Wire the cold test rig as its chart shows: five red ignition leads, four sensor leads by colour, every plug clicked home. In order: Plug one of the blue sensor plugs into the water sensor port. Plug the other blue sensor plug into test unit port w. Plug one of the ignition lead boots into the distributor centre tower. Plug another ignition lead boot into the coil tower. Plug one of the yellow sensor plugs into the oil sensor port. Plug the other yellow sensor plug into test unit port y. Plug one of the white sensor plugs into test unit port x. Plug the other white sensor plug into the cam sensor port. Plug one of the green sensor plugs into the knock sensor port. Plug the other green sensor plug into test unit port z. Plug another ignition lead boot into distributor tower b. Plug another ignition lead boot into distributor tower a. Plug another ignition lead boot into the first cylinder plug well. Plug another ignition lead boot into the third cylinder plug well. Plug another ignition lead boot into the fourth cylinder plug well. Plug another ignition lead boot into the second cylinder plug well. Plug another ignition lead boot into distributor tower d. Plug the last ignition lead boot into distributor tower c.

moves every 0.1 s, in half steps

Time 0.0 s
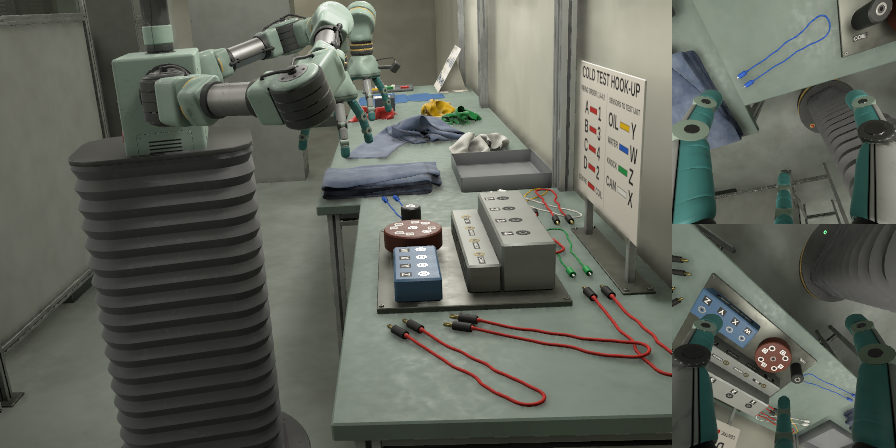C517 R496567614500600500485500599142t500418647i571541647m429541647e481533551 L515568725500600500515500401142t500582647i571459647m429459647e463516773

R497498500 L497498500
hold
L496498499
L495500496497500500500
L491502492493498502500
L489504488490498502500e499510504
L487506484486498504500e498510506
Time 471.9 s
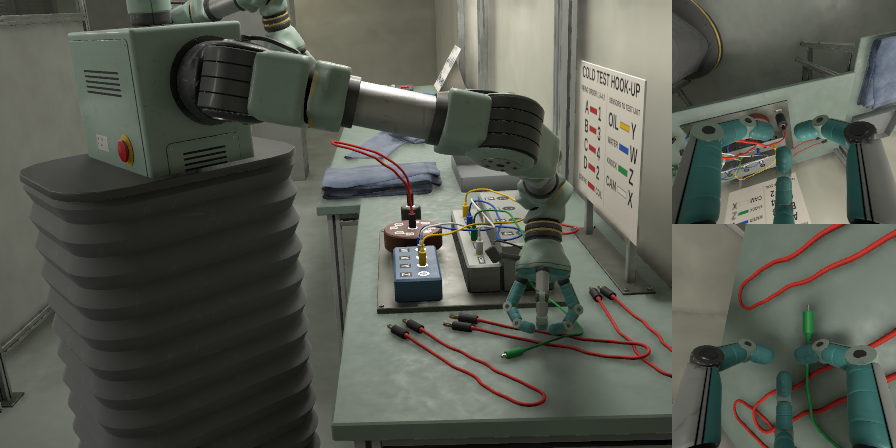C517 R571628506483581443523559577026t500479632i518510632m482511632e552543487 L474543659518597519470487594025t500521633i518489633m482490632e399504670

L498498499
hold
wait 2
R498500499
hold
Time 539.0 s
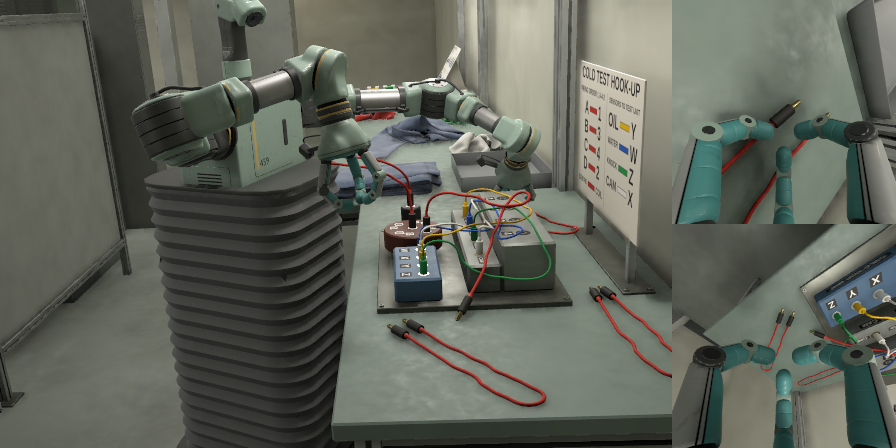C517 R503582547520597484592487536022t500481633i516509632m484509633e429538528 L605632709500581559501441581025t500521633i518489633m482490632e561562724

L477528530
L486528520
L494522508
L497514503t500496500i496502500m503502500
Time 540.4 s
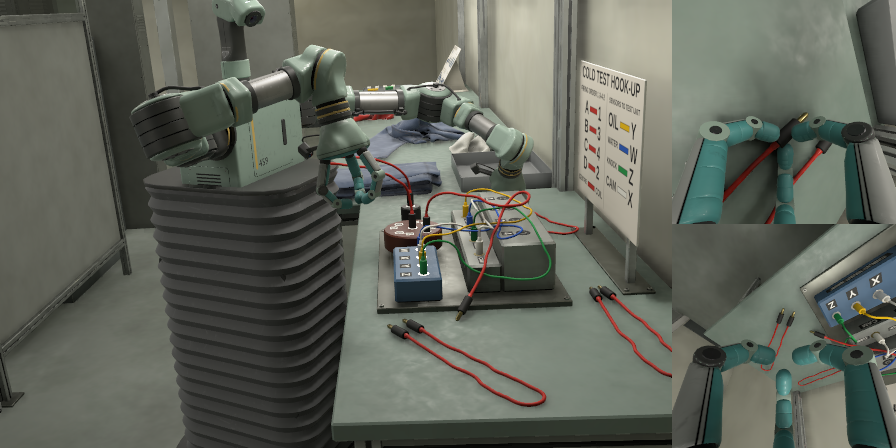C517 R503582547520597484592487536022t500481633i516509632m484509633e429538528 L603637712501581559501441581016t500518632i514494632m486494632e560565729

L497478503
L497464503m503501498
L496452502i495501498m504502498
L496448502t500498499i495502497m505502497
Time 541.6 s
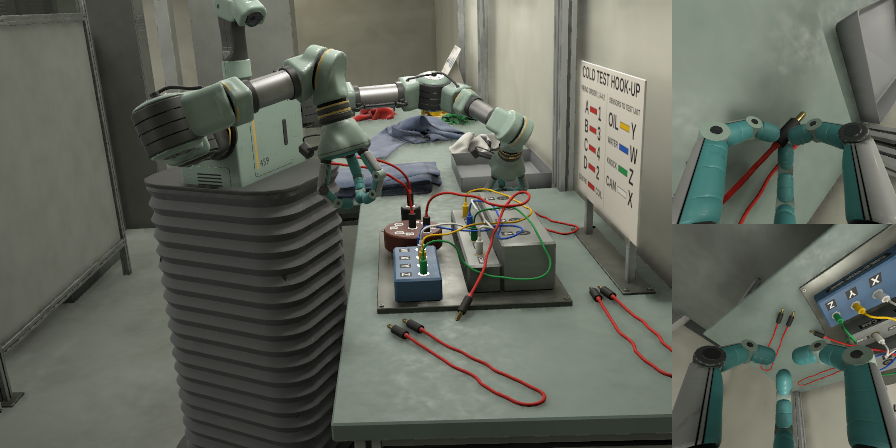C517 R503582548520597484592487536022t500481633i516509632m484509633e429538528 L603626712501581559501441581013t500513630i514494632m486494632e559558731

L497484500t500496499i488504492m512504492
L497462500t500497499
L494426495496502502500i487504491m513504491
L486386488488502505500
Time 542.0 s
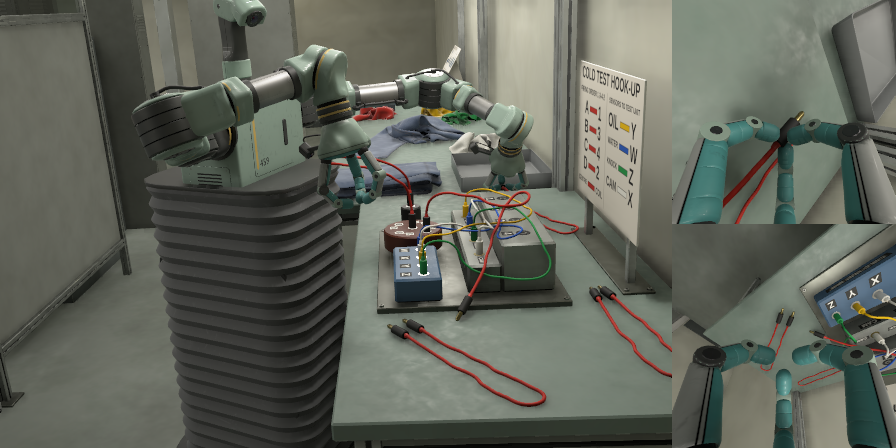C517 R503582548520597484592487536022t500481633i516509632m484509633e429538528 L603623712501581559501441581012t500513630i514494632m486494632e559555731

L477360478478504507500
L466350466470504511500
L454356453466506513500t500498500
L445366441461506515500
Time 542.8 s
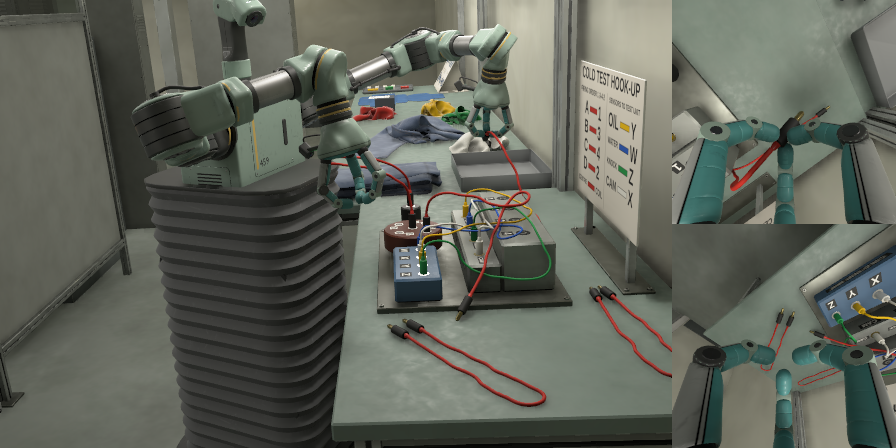C517 R503582548520597484592487536022t500481633i516509632m484509633e429538528 L588583694493597524513477596012t500513630i514494632m486494632e553530739

L413442405451510514500
L411458404450510513500
L409472400449510514500
L409486400447510513500i486504490
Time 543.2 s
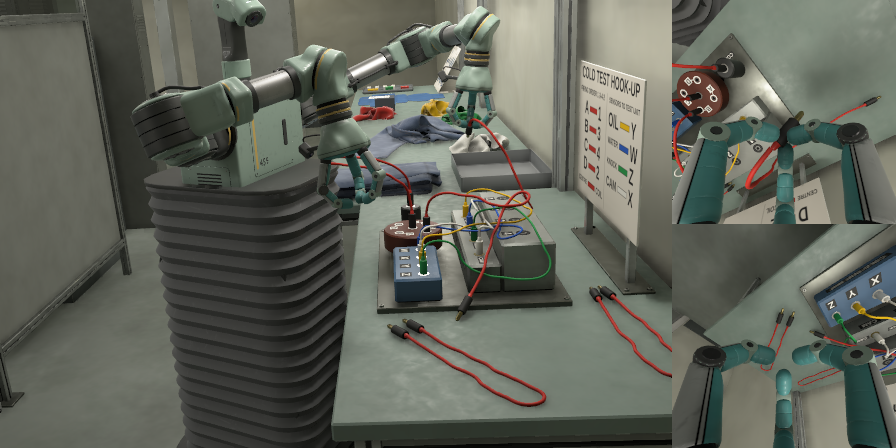C517 R503582548520597484592487536022t500481633i516509632m484509633e429538528 L574575677487599498519505598012t500513630i513494632m486494632e551529741

L408500398446510512500t500499500
L409514400447510510500m515503489
L411530401445510509500t500499501
L414546403445510509500
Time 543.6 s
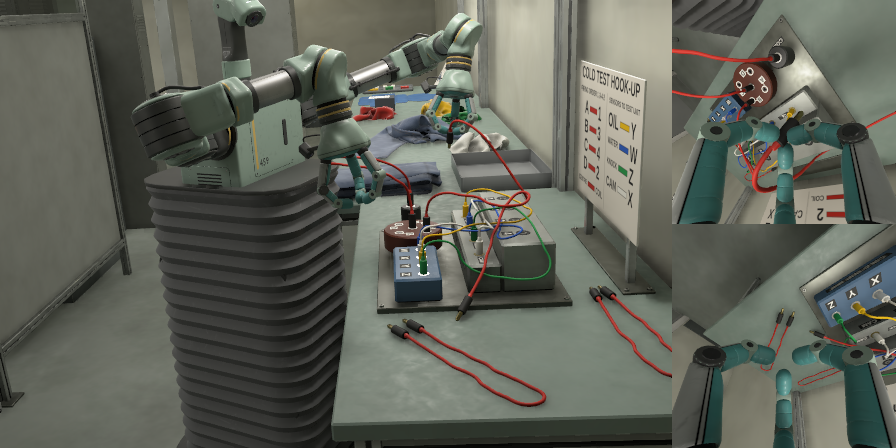C517 R503582548520597484592487536022t500481633i516509632m484509633e429538528 L559576660480594471524533591012t500513630i513494632m486494632e553537743

L419564410447508507500
L424582417447508507500
L433602427448506506500m515502489
L445622441452506504500
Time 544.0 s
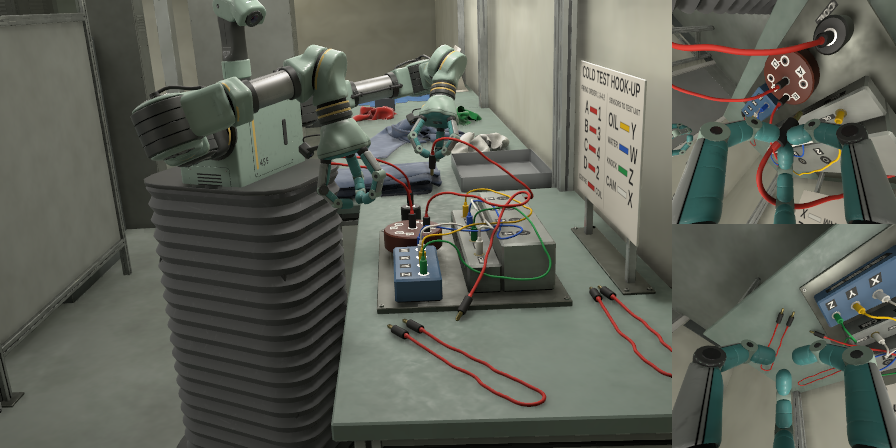C517 R503582548520597484592487536022t500481633i516509632m484509633e429538528 L547588645475581447526558577012t500512630i513493632m486494632e555552745

L460624458461504503500t500494496i487507491m513506491
L474610475473504501500
L486578488
L494544498m514505491
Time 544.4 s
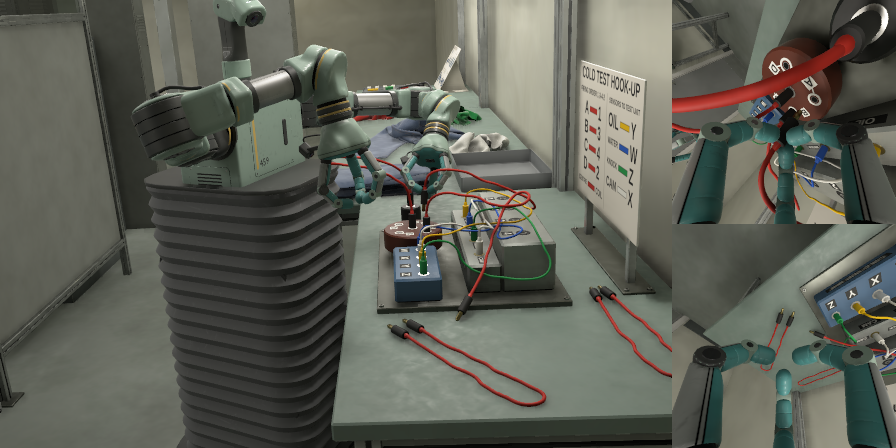C517 R503582548520597484592487536022t500481633i516509632m484509633e429538528 L542606639472570434526571565011t500512629i513494632m486495632e553568748

L497518500t500495498m514505491
Li487507491
hold
hold
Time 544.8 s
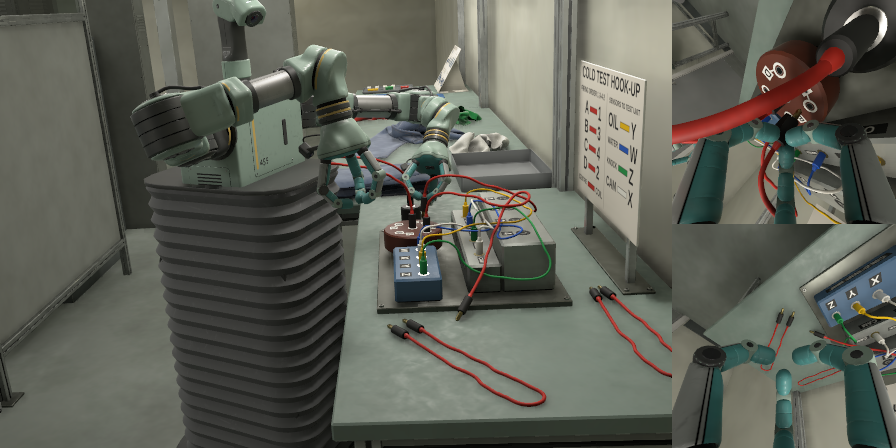C517 R503582548520597484592487536022t500481633i516509632m484509633e429538528 L542608639473570434527572564011t500511629i513494633m486495633e553570748

hold
hold
hold
hold
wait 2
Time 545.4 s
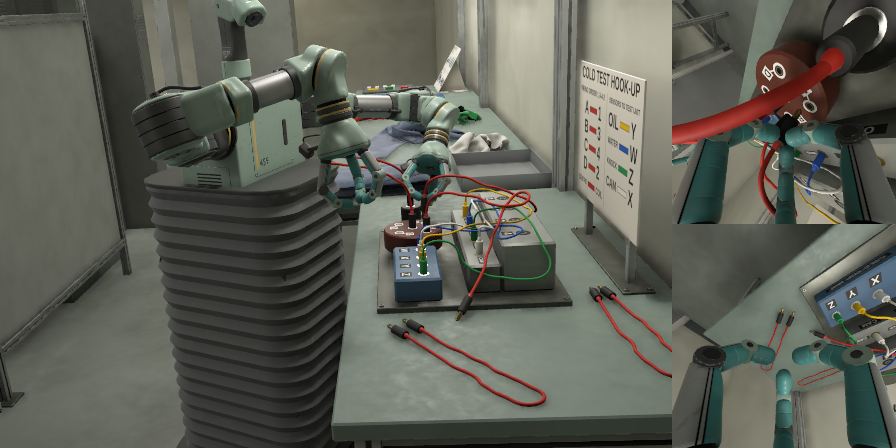C517 R503582548520597484592487536022t500481633i516509632m484509633e429538528 L542608639473570434527572564011t500511629i513494633m486495633e553570748

hold
hold
L500502506507500498500
L504506511512500495500
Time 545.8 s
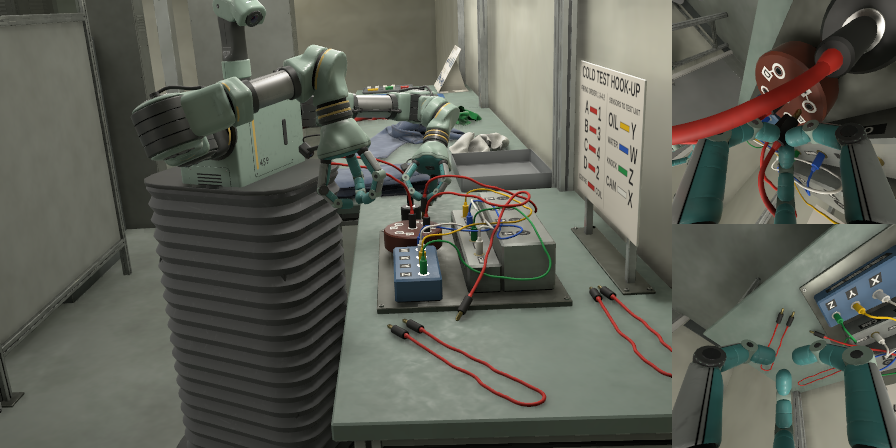C517 R503582548520597484592487536022t500481633i516509632m484509633e429538528 L542608639473570434527571565011t500511629i513494633m486495633e553570748

L505510507512500495500
L503512503
L501510496
L501508493
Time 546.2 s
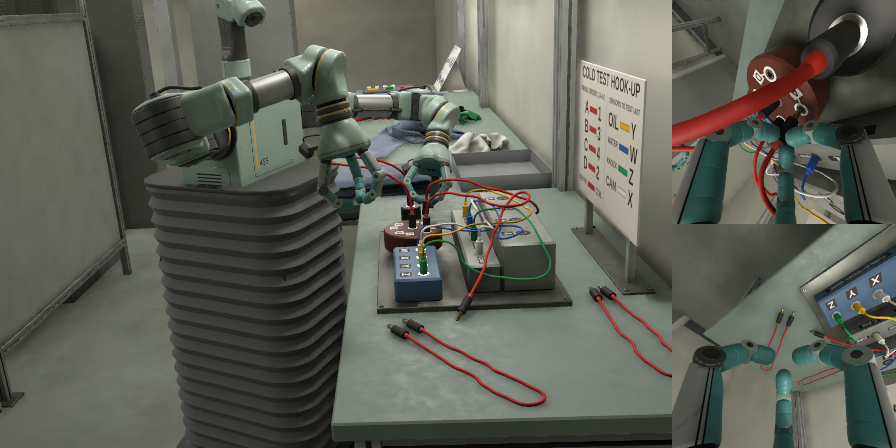C517 R503582548520597484592487536022t500481633i516509632m484509633e429538528 L543611639474574438528567569011t500511629i513494633m486495633e554569746

L500508494
L497508497
L496510502
L496508502501500498500
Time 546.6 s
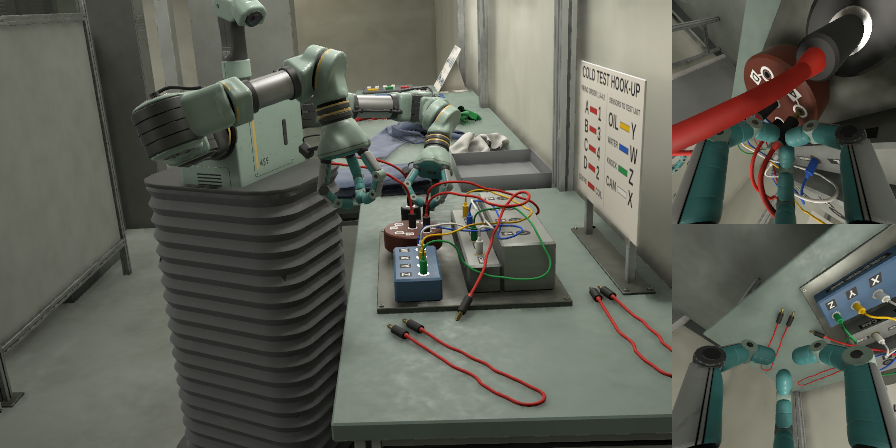C517 R503582548520597484592487536022t500481633i516509632m484509633e429538528 L543612639474574438528567569010t500510629i513494633m486495633e554570746

L496508505510500495500
L496504505519500493500
L496502505527500489500
L496502505532500487500t500495498i486507490m515505490
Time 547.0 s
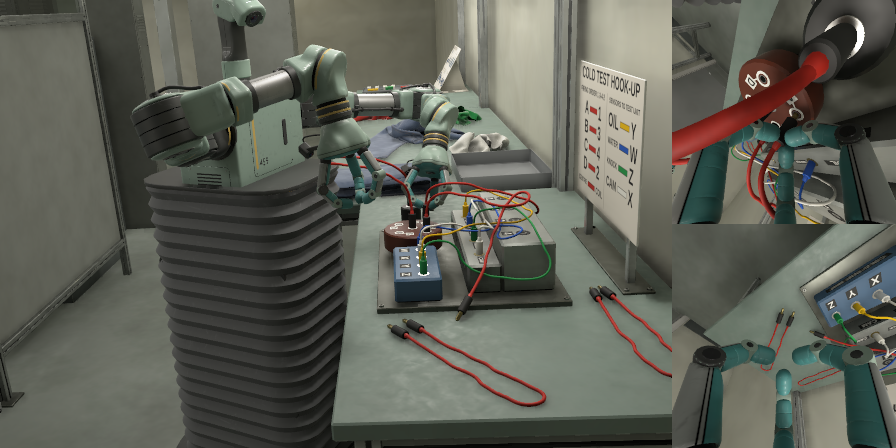C517 R503582548520597484592487536022t500481633i516509632m484509633e429538528 L543613639477579444530561573010t500510629i513494633m486495633e555568743

L496502505533500486500
L496502505533500486500m515506490
L496502505533500486500i485507490
L496500505533500486500i485507490
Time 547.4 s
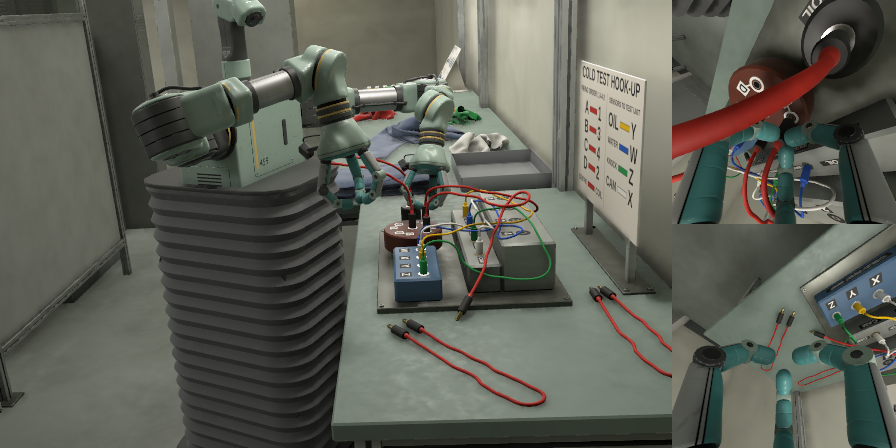C517 R503582547520597484592487536022t500481633i516509632m484509633e429538528 L542614640484590460534543584010t500509630i513494633m486495633e558561735

L496498507533500486500t500495497m516506490
L496498507530500486500
L498498506522500490500
hold
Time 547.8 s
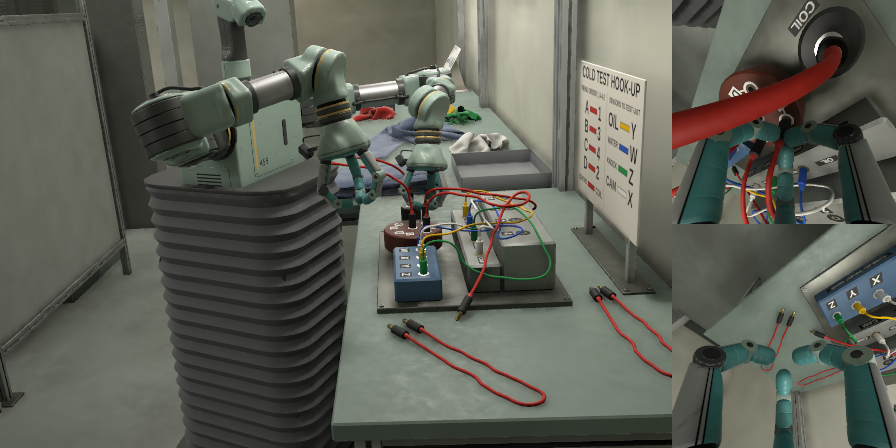C517 R503582547520597484592487536022t500481633i516509632m484509633e429538528 L542614641490596474537528589010t500509630i513494633m486494633e560554726

hold
L498500506503500500500i486507490m515506490
Lt500496498i486506491m515506491
Li487506491m514506491
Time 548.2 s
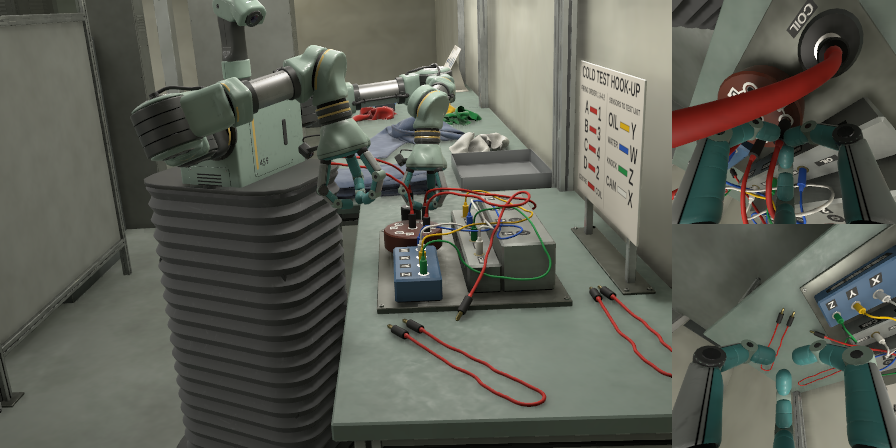C517 R503582547520597484592487536022t500481633i516509632m484509633e429538528 L542614641490597476537526589009t500509631i513494634m486494633e560553724

L499500504t500497498
L499500504504500498500t500498498i488505492m513505492
L497502503511500496500t500503500i494502496m507502496
L496502499518500494500t500508501i501498498m500498498
L495504493523500491500t500510502i503497499m498496499
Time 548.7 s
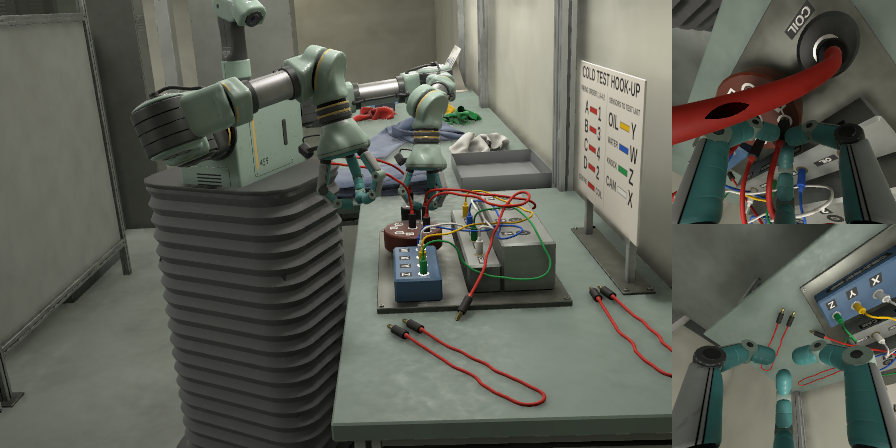C517 R503582548520597484592487536022t500481633i516509632m484509633e429538528 L542614641492598480537522590012t500512631i513493633m485494633e561551722

L493504489523500491500t500507502i504497499
L493502486521500491500i503498500
L492500488516500493500i501499500m499498500
Lm500498500
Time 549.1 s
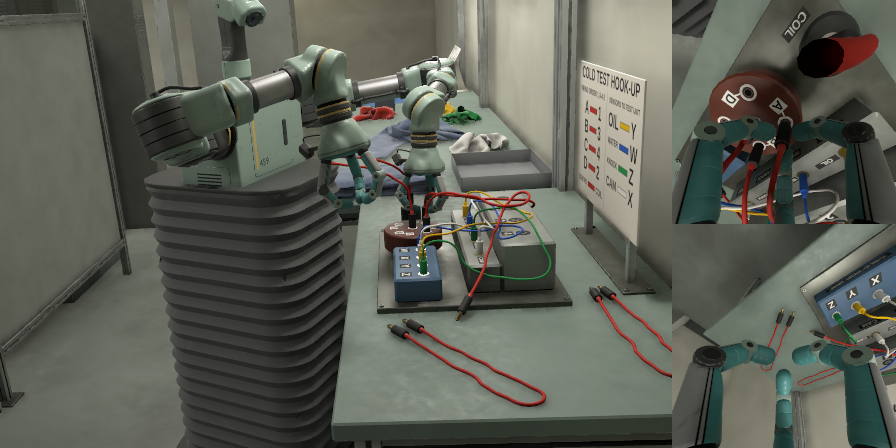C517 R503582548520597484592487536022t500481633i516509632m484509633e429538528 L542615639496600492537509592022t500519633i517491632m484491632e561547712

Lm500498500
L500498500
Lt500495500i496502500m504502500
hold
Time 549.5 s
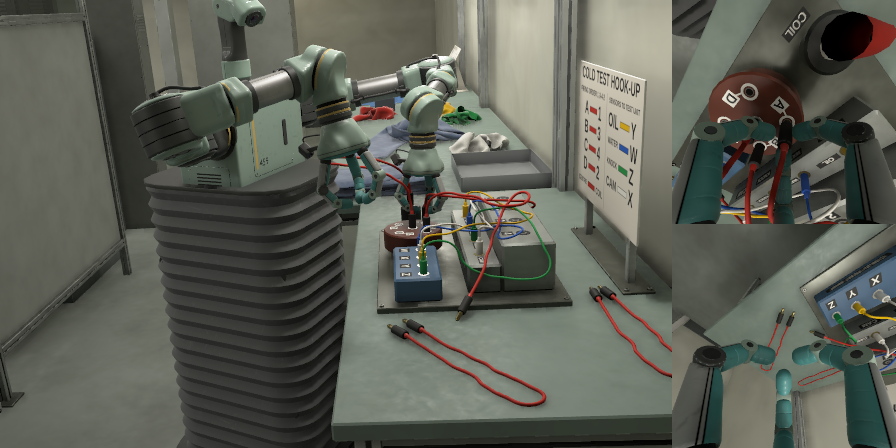C517 R503582548520597484592487536022t500481633i516509632m484509633e429538528 L541615639498600494537507592021t500519633i516491632m484490632e561546710

L499498502t500495500i496502500m504503500
Lt500496500i496502500m499500500
L497498503t500501500i496502500
Li496503500
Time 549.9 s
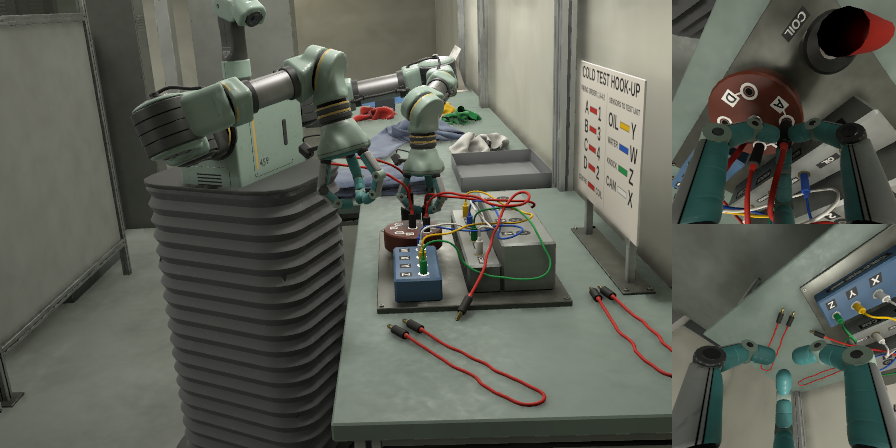C517 R503582548520597484592487536022t500481633i516509632m484509633e429538528 L542615639498600494538507592013t500514633i511493633m486492633e561546710

Lt500496497i496503496m506504496
L500500506t500488492i488508489m516509489
L500502506t500485490i484510485m519511485
L502504507t500485490i483510485m519511485
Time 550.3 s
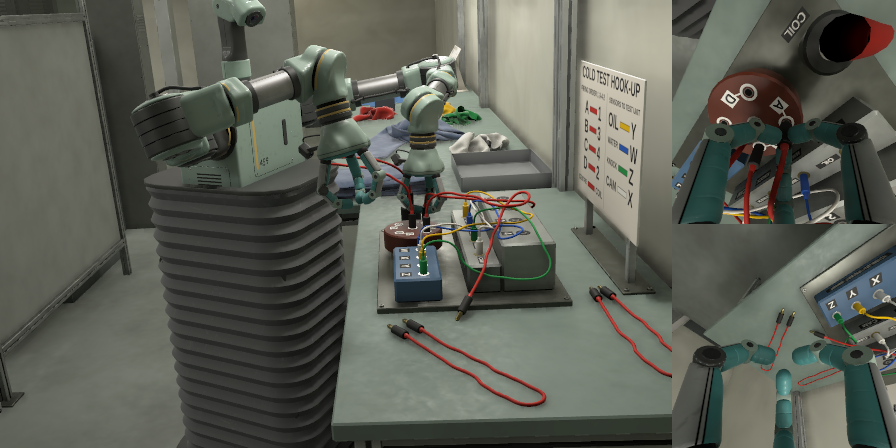C517 R503582547520597484592487536022t500481633i516509632m484509633e429538528 L542615639498600494538507592010t500513632i510494631m487492632e561546710

L500510506t500484488i482511483m520512483
L500516506t500482487i480512481m522513481
L499522504t500481485i478513478m524514478
L500524503
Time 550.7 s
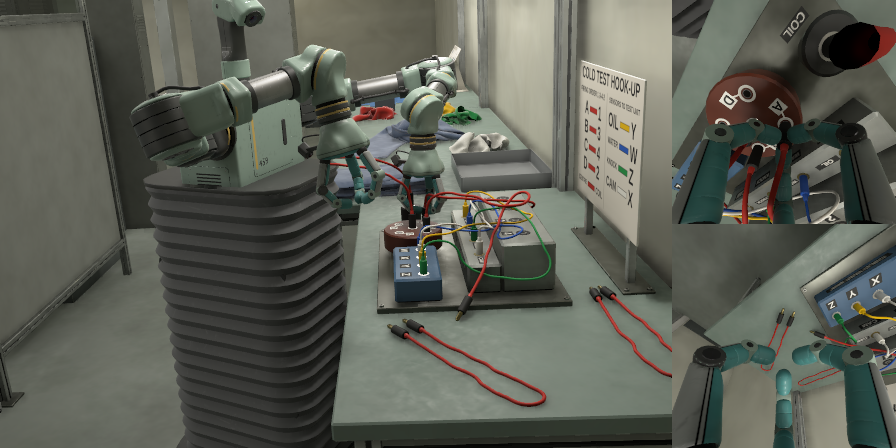C517 R503582547520597484592487536022t500481633i516509632m484509633e429538528 L542616639498600493538507592010t500513632i510494631m487492632e561547711

L500524503
L500520503
L502518504
hold
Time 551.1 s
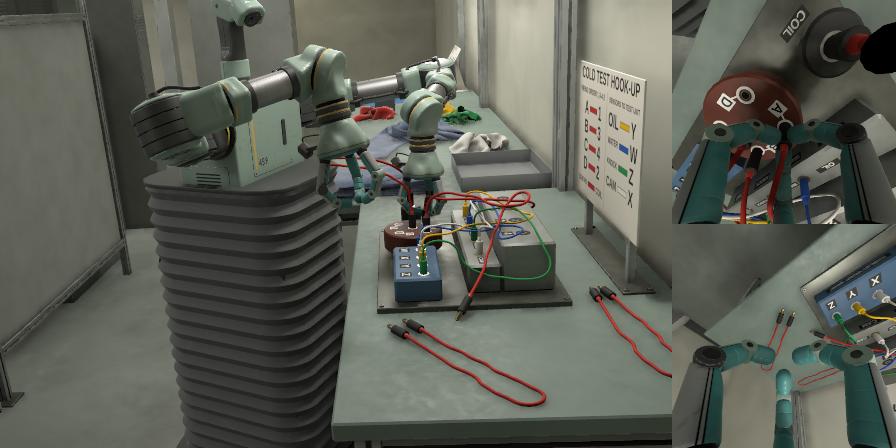C517 R503582548520597484592487536022t500481633i516509632m484509633e429538528 L542617639498600493538507592010t500513632i510493631m487492631e561548711

L500514503
L500508503
L500504503
L500500503
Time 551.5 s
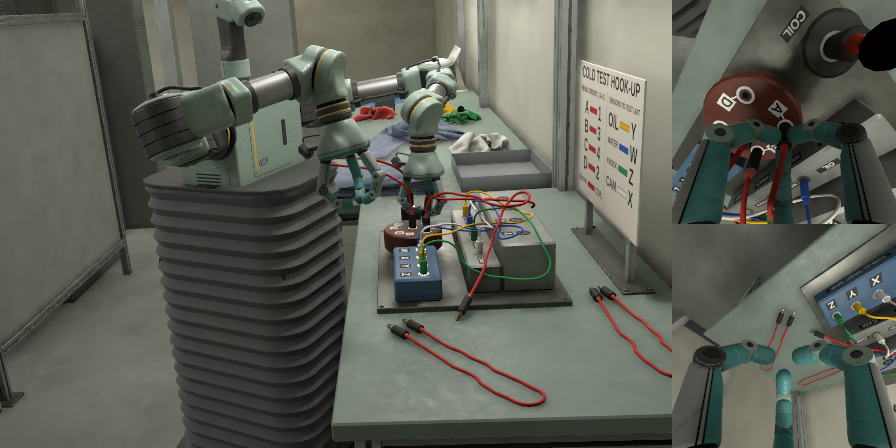C517 R503582547520597484592487536022t500481633i516509632m484509633e429538528 L542617639498600493538507592010t500513632i510493631m487492631e561548710

L500498503
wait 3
L500498503t500483487i480512481m522513481
Lt500491493i489507490m513508490
Lt500501499i501500499m502502499
Lt500505500i505498501m497499501
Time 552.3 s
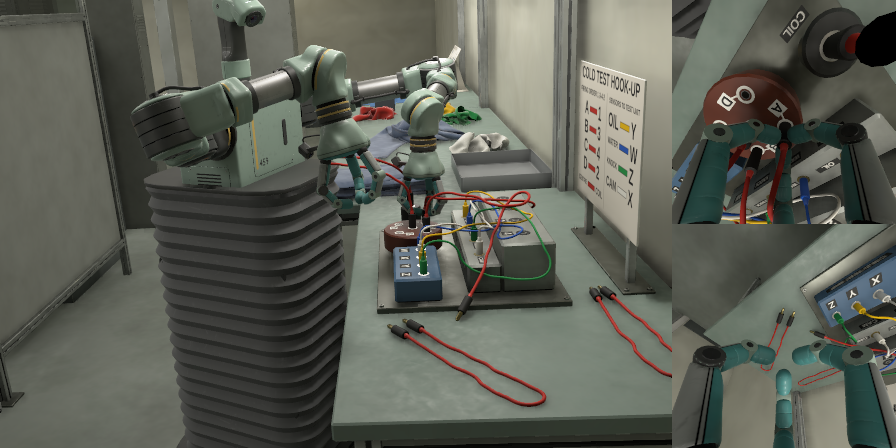C517 R503582547520597484592487536022t500481633i516509632m484509633e429538528 L542617639498600494538507592012t500514632i511493631m487492632e561547710

Lt500505501i506497502
Lt500504501m497499501
L497492503t500503500i504498500m496499500
L499478504i502499500
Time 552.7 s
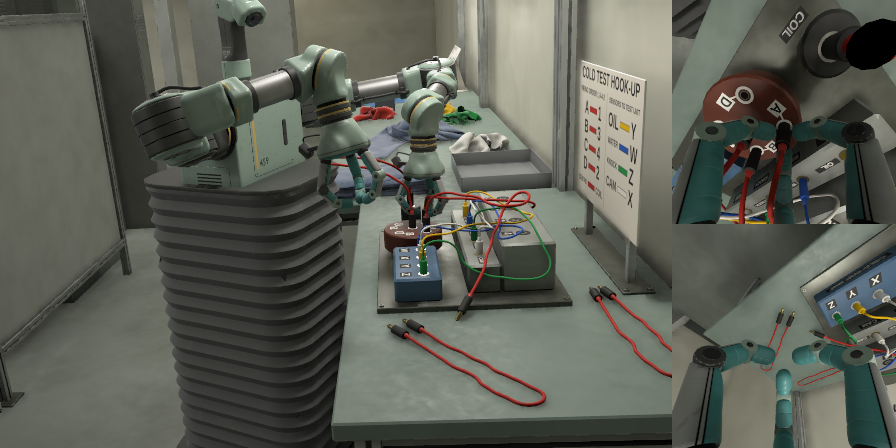C517 R503582548520597484592487536022t500481633i516509632m484509633e429538528 L542616640497600494538507592022t500519633i516490633m484491633e561547711

L499456504m497499500
L500434506
L504408508m499498501
L510384513500500497500
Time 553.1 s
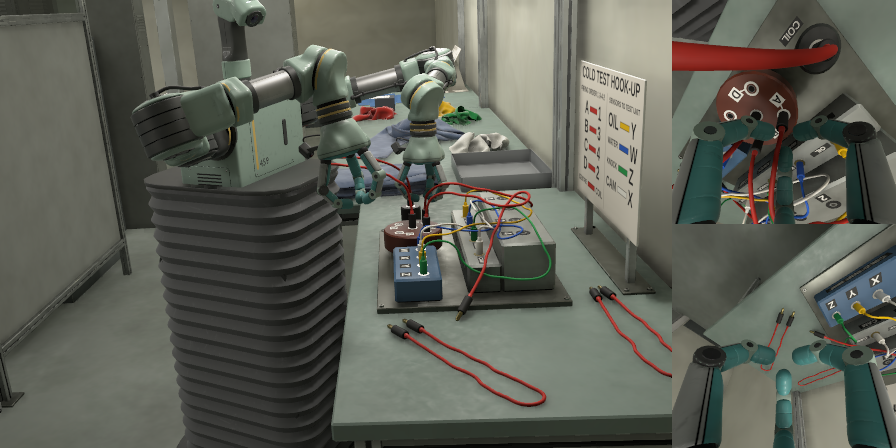C517 R503582548520597484592487536022t500481633i516509632m484509633e429538528 L542606641498600494538507592023t500519632i517490633m482491633e560541712

L521372525498500493500
L533372541499498489500m500499500
L550386561499498486500m501500500
L566404577499496483500m502501500
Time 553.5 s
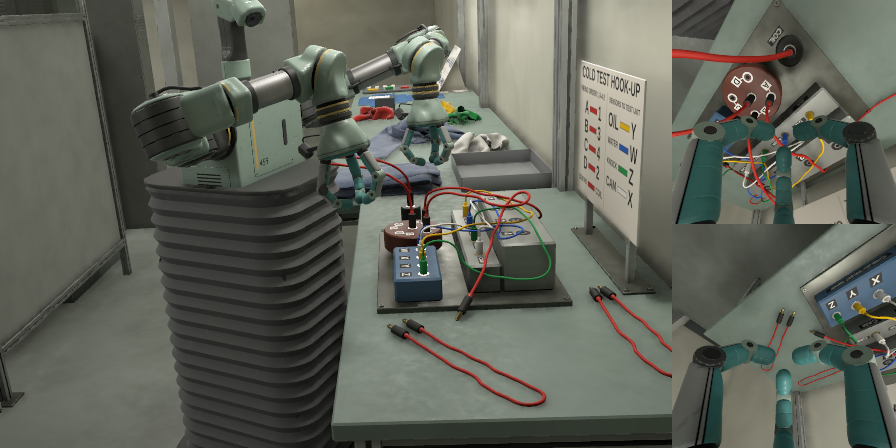C517 R503582547520597484592487536022t500481633i516509632m484509633e429538528 L547589645503600493537506593024t500520632i517490633m482489633e556528719

L580426589499496483500
L588446598498496480500
L592466602498494480500
L592486604498494477500
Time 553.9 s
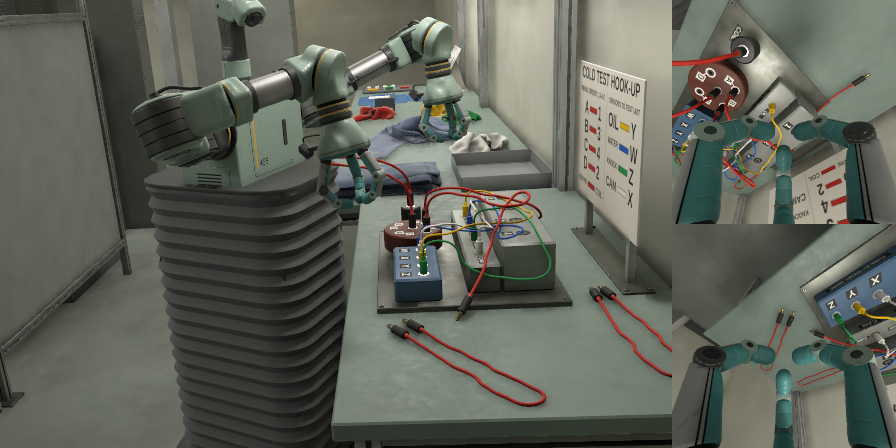C517 R503582548520597484592487536022t500481633i516509632m484509633e429538528 L563578662514599492535503594023t500520632i517490633m484490633e552526735

L581506593500494479500
L561522573500496482500
L538524545500498487500
L517518523
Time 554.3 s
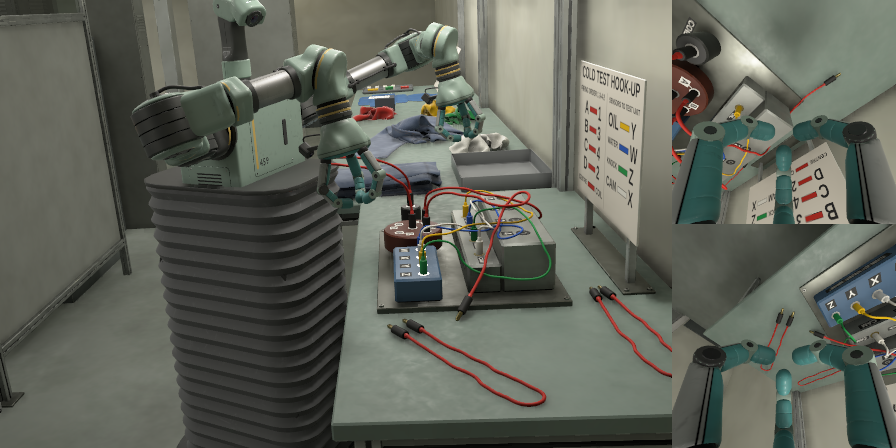C517 R503582548520597484592487536022t500481633i516509632m484509633e429538528 L572581673523597492533500594023t500520632i517490633m484490633e550532747

hold
hold
hold
hold
R499494502 L499494502
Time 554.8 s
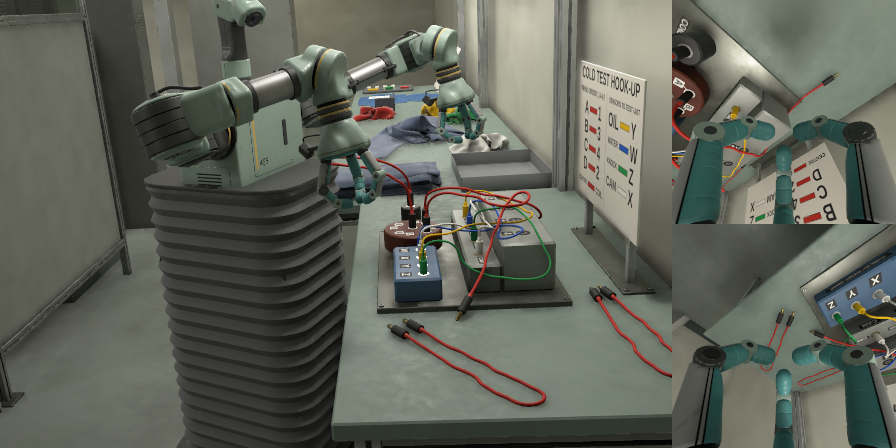C517 R503582548520597484592487536022t500481633i516509632m484509633e429538528 L573582674524597492533500594023t500520632i517490633m484490633e550533748

R499486502e504492501 L499486502e504498495
R499474502e504478501 L499474502e504486495
R497460500e504464501 L497458500e504470495
R497444500e504452501 L497446500e503454497
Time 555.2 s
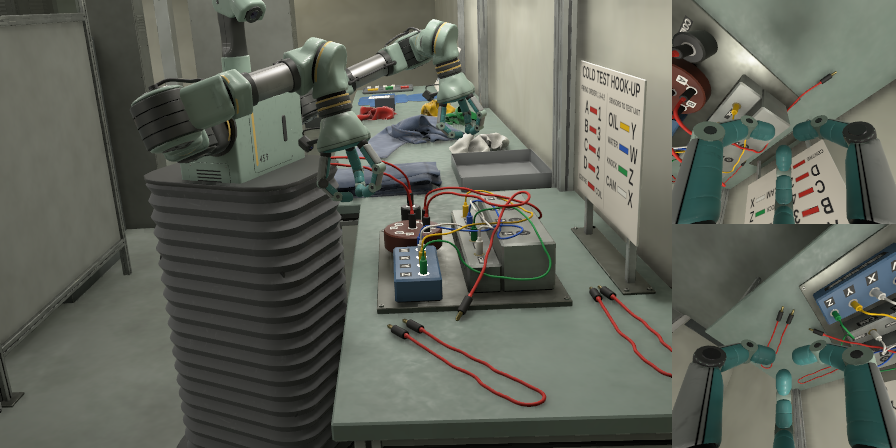C517 R503579548520597484592487536022t500481633i516509632m484509633e429535528 L574579674524597492533500594023t500520632i517490633m484490633e550531748

R496436502e504444501 L497436500e501444496
R497436503e504444501 L497436500e501444496
R497444503e506448500 L497442500e503448497
R499444502e506448500 L499442502e503448497
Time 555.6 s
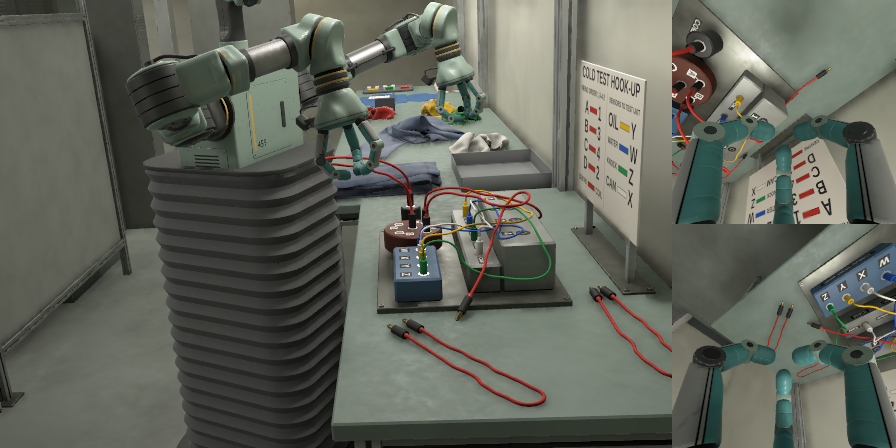C517 R503568548520597484592487536022t500481633i516509632m484509633e429526529 L573568674524597492533500594023t500520632i517490633m484490633e550522748

R499442502e506446500 L499442502e503446497
R499438502e504444501 L499440502e501444498
R497446500e506448500 L499446502e501448498
R497446500e506448500 L497446500e503448497
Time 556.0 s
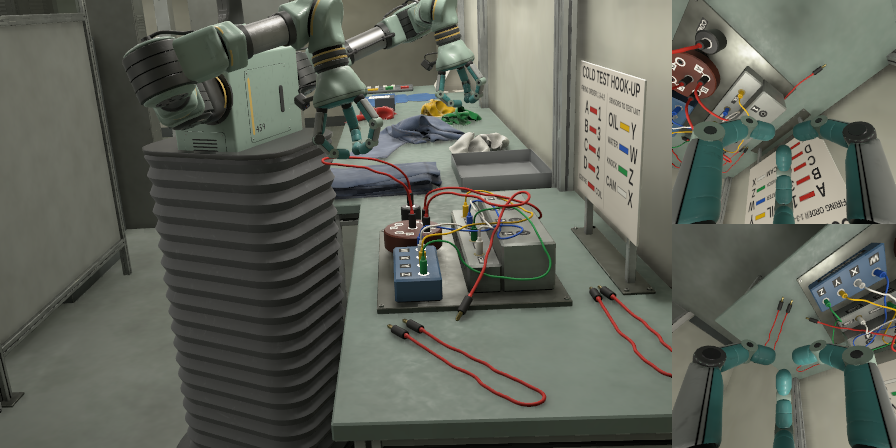C517 R503560548520597484592487536022t500481633i516509632m484509633e429517529 L574560674524597492533500594023t500520632i517490633m484490633e550513748

R497442500e506446500 L497442500e503446497
R499438502e506444500 L497438500e503444497
R499440502e506444500 L497440503e503444497
R499442502e506444500 L497440503e503444497
